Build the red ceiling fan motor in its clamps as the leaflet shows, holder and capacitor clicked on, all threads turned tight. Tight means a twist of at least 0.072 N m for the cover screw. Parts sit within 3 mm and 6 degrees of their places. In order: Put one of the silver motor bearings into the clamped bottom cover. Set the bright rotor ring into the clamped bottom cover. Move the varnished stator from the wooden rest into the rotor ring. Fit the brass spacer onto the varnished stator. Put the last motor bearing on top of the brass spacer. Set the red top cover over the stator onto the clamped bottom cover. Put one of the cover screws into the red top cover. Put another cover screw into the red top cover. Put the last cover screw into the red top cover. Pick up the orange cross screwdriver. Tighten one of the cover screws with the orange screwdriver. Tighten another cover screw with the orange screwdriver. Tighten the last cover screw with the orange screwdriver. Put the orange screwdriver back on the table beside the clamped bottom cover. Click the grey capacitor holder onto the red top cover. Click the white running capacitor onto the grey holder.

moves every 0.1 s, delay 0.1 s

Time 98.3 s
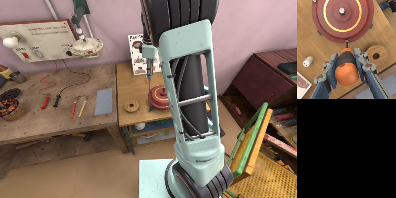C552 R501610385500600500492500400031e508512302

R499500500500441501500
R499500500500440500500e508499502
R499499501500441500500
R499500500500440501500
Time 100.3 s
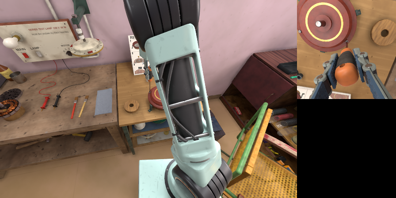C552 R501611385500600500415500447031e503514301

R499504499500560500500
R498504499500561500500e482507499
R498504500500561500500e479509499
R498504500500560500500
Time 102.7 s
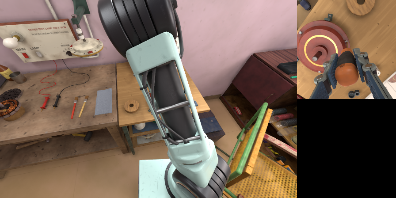C552 R501610384499600500404499529031e496516299

R501499501500440500500
R501500501499441500500
R500500501500441501500e512497503
R500500501500441501500
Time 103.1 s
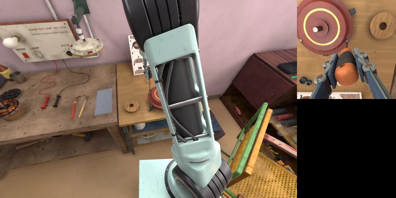C552 R501610384500600499418500443031e503514301

R500500500500441500500
R500499501500441500500
R499499501500441501500
R499500501500441501500e509499502
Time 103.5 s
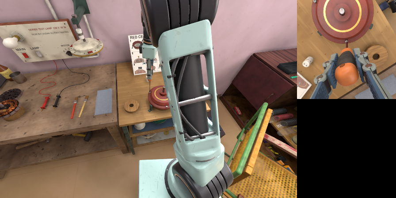C552 R501610385500600500492500400031e508512302

R500500501500441500500
R499500500500442500500
R499499500500441501500
R499500500499440501500
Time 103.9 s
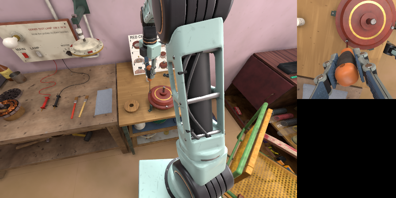C552 R501610385501600500572500430031e513512302

R499501500500445500500
R499505500500465500500
R500507499500492500500e498501502
R501505500500523500500e492501501
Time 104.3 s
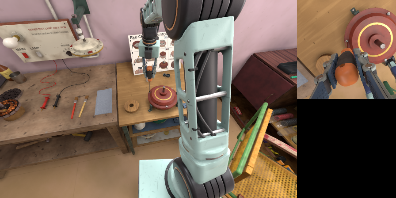C552 R500611385501600500599499486031e517511304

R501504500500547500500e489502499
R501503500500557500500
R500503499500559499500
R500503499500560499500
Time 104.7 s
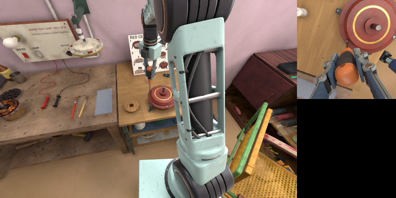C552 R501611385500600500569500428031e513512303

R500503499500561499500
R501503499499560500500e486503499
R500503499499561500500
R499503499499560499500
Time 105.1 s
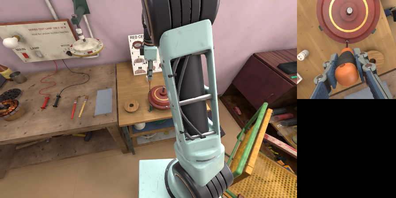C552 R501612385499600500488500401031e509513302

R499503498500561499500
R499502498500561500500
R499502499500560500500e484505498
R499502499499560500500
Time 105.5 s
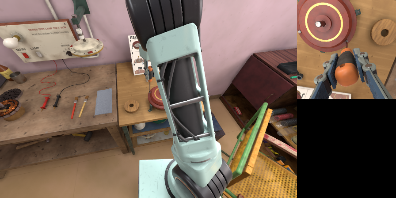C552 R501612385500600500415500447031e504513301

R498502499500560500500
R498502499500560500500e482507498
R498502499500560500500
R498502500499560500500
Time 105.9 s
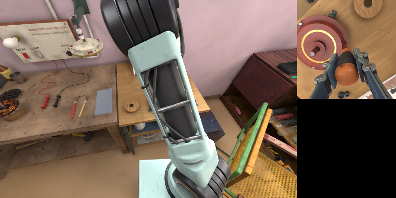C552 R501612384499600500405499532031e497516300

R498502500500560500500
R498502500500560500500e479512500
R498502501500560500500
R498502501500561499500
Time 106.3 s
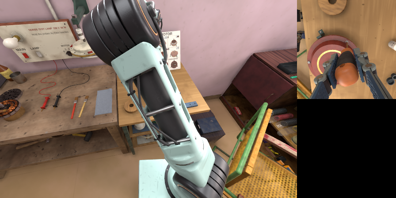C552 R501612384499600501465499594031e489520300

R498501501500555499500
R499498500500536500500
R499494500500510500500
R500494500500478500500e506495499
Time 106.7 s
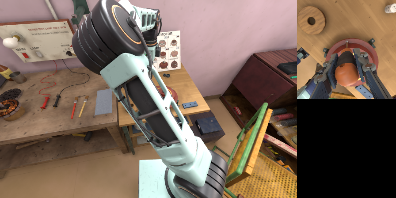C552 R500611384500600501527500596031e483524300

R501497499500453500500e513491500
R501500499500443501500
R501500499500442501500
R501499500500441500500
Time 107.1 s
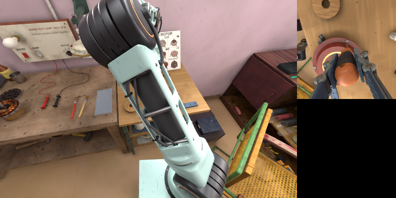C552 R500610384499600500461499592031e488520299

R501499500500441500500e516492501
R501499500500441501500
R501500500499441501500
R501500500500441500500
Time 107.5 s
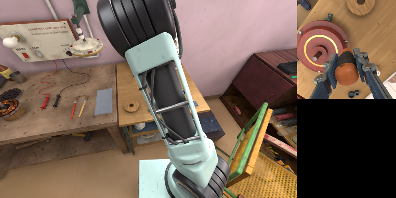C552 R501610384499600500404499528031e496516299

R500500501500441501500e513495502
R500499501500441501500
R500500501500441500500
R501500501500441500500
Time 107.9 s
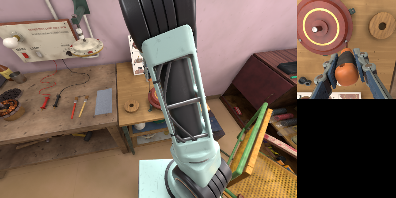C552 R501610384500600500418499443031e502514301

R500500501500442501500
R500499501500441501500e510498502
R500499501500440501500
R499500500500441500500
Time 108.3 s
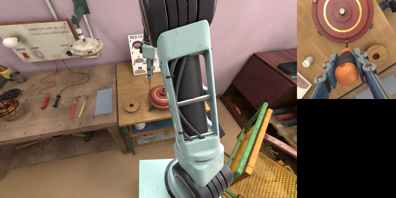C552 R501610385500600499492499400031e508512302

R499500501500441500500
R499500500500441501500
R499500500500441501500
R499500500500441501500e507499501
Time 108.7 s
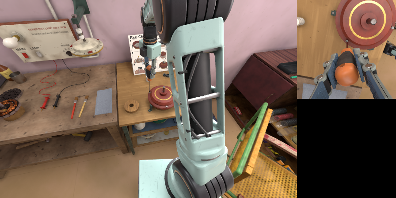C552 R501610385500600500572500431031e513512303

R499499500500445500500
R499500500500466500500
R500500500500488500500
hold
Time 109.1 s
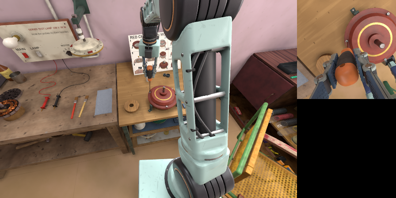C552 R501610385500600500599500487031e516511303

R500500500500500500500
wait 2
R500504500
R500507500500504500500
R500506500500524500500
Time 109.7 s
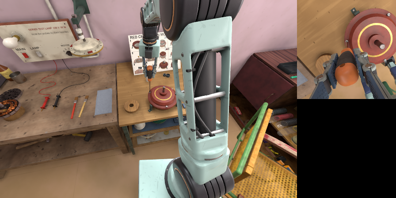C552 R501611385500600500599500487031e516511303

R500503500500546500500
R500503499500557499500
R500503499500560499500
R501503499500560500500e486503499
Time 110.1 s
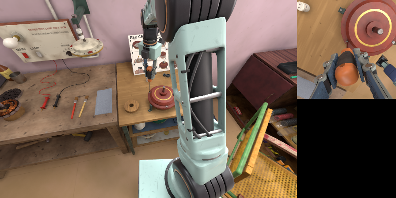C552 R501611385501600501577500436031e513512303

R501503499500560500500
R500503499499560500500
R500503499499560500500
R500503499500560500500
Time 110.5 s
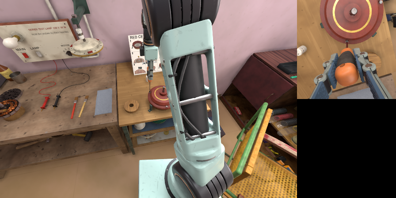C552 R501611385500600500499500400031e508513302

R499503498500560499500e484504497
R498503499500560499500
R499502499500559500500
R499502499500561500500
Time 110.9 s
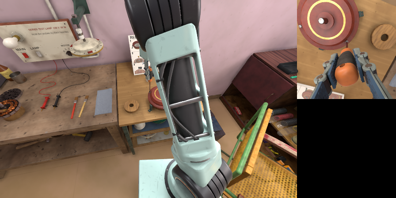C552 R501611385500600500422500437031e503514301

R499502499500560500500e482506498
R498502499500560500500
R498502499500560499500
R498502500500560500500
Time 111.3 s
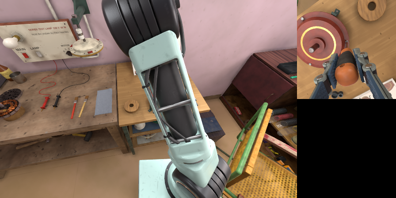C552 R501612384499600500402499521031e496516300

R498502500500559500500e480511500
R498502501500560500500
R498502501500560499500
R499502501500561499500
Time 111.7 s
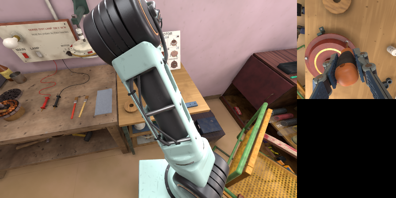C552 R501612384499600500454500589031e489520300

R499501501500557500500e481514500
R499498500500536500500
R499494500500509499500
R500494499500477500500
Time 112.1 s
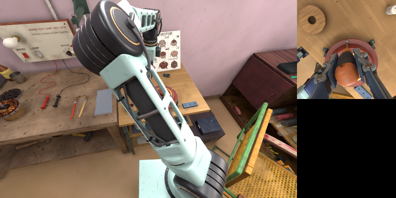C552 R500612384500600500526500596031e482525300

R501497499500453501500
R501499499500443501500
R501500499500442501500e516489499
R501500500500442500500
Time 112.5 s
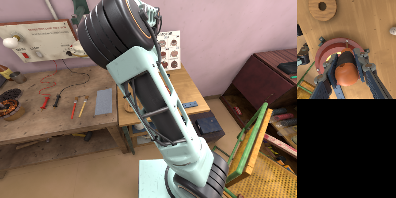C552 R500610384499600500471500596031e488520299

R501500500500441500500
R501499500500440501500
R501499500500441501500e516493501
R501500500500441501500
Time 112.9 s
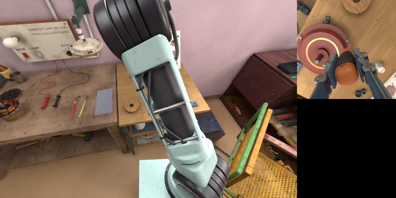C552 R501610384500600500408500539031e495516300

R500500501500441500500
R501499501500441500500
R501500501500441500500
R500500501500442501500e511497502
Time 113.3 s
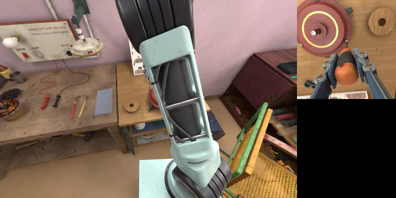C552 R501610384500600500412500452031e502514301

R500500501500442501500
R500500501500440500500
R500499501500440500500
R499499501500441501500
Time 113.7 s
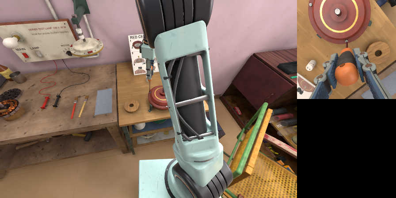C552 R501610385500600500481500402031e507513302

R499500501500441501500e509499502
R499500500500441500500
R499500500500441500500
R499499500499441500500
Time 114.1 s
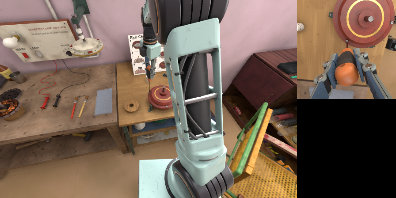C552 R501610385500600500564500423031e512512302

R499500500499445501500
R499504500500466501500
R501508499500491500500
R501506500500521500500e492501500
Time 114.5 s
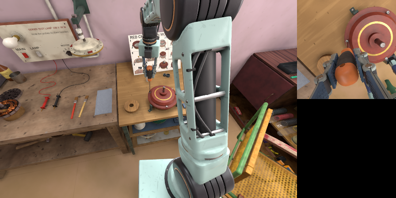C552 R500611385500600500599500485031e516511304

R501503500500545500500
R500503499500555499500
R500503499500557499500
R500503499500557500500
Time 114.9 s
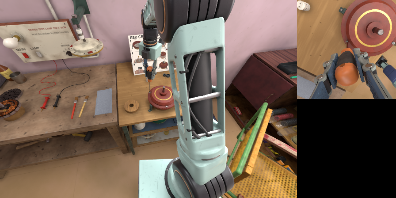C552 R501612385500600501578500438031e513512303

R500503499499557500500
R500503499499557500500e486504499
R500503499500558500500
R499503499500557499500
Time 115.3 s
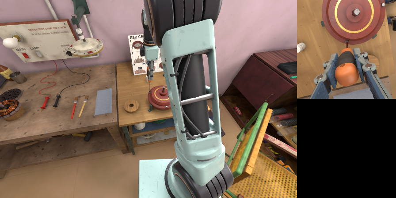C552 R501612385500600500506500400031e508513302

R499503499499558500500
R499503499499558500500e485504499
R499503499500557500500
R498502498500558499500
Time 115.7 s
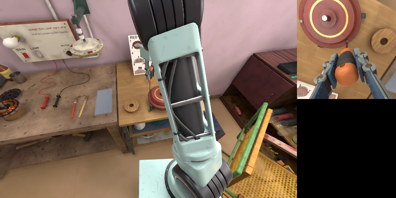C552 R501612385499600500430499429031e503514302

R498502499500558500500
R499502499500557500500e483508498
R498502500500557500500
R498502500500558500500
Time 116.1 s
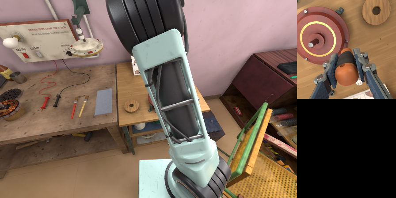C552 R501612384499600500400499505031e497516300

R498502500500557500500
R498502500500557500500e480510499
R498502500500557499500
R498502501500557499500
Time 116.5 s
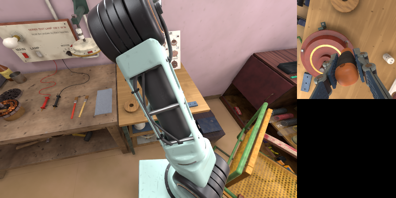C552 R501612384499600500437499578031e490519300

R498502501500558500500
R499502501500558500500e480516501
R498502501500557499500
R498502501500557499500
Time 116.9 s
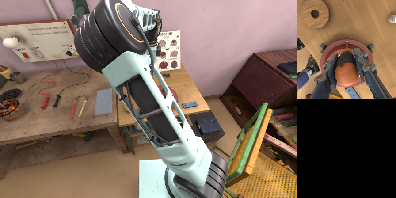C552 R500612385499600500516500599031e482524300

R499502501500553499500
R499501501500534500500
R499501500500513500500
hold
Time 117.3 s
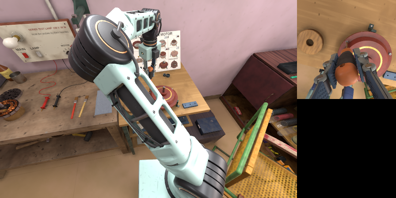C552 R501612385500600500574500567031e477530301

hold
R499498500
R499494500500497500500
R499494499500478500500e505494499
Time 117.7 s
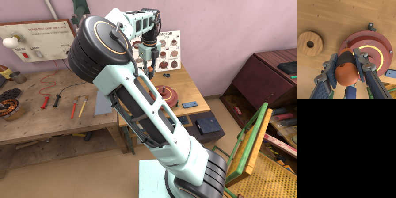C552 R500612385500600501577499563031e477530300

R500498499500457501500e511489499
R501500499500447501500
R501499499500445500500
R501499499500445500500
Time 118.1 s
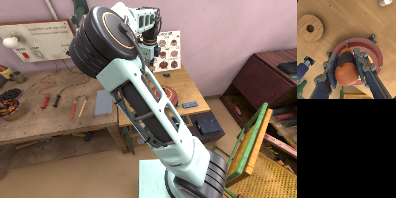C552 R500611384499600500534500594031e481526300

R500500499500445500500e516489500
R501500500500445501500
R501500499500446501500
R501499500500446501500e515491501
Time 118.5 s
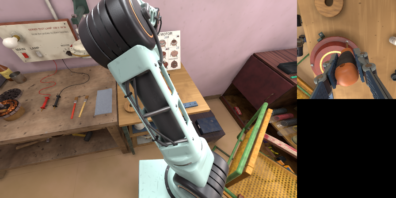C552 R501611384500600500454500589031e489520299

R501499500500445500500
R500500500500445500500
R501500500500445500500
R501500501500445501500
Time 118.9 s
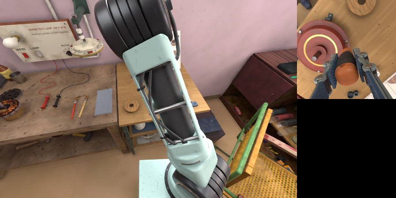C552 R501611384500600500404500527031e496516300

R501500501500445501500e512496503
R500500500500444501500
R500499500500449500500
R501499501500468500500
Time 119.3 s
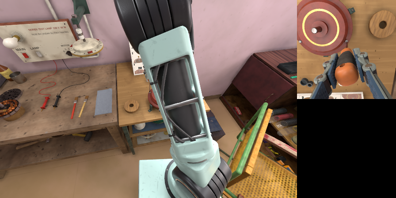C552 R501611384499600500415499447031e502514301

hold
hold
hold
R500504500500500500500
